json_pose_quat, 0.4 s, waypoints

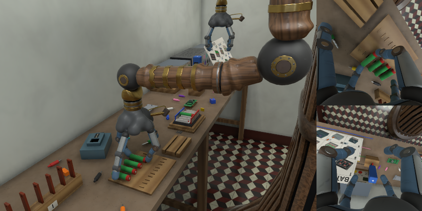R 398 -549 278, 0 0 -100, 53 85 0, 121, tips 0 -70 179, 70 0 179, 0 70 179, -70 0 179. L 458 238 32, 0 0 -100, -100 -1 0, 59, tips 0 39 179, 132 0 169, 0 -40 179, -130 0 169. Base. Camera 34 820 513, 46 -80 -39, -88 -47 -5
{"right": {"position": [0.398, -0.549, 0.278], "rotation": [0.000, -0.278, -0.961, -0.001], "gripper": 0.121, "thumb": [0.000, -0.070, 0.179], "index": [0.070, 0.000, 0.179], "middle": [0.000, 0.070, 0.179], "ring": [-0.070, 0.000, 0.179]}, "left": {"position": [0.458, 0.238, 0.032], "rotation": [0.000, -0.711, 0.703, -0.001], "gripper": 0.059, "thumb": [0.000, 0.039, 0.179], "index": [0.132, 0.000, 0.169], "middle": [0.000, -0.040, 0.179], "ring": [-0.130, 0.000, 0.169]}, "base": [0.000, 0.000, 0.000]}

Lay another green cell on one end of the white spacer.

{"right": {"position": [0.399, -0.550, 0.278], "rotation": [0.001, -0.277, -0.961, -0.002], "thumb": [0.000, -0.071, 0.178]}, "left": {"position": [0.458, 0.236, 0.050], "rotation": [0.000, -0.706, 0.708, -0.002], "gripper": 0.045, "thumb": [0.000, 0.031, 0.175], "index": [0.121, 0.000, 0.175], "middle": [0.000, -0.027, 0.174], "ring": [-0.117, 0.000, 0.176]}, "base": [0.000, 0.000, -0.001]}
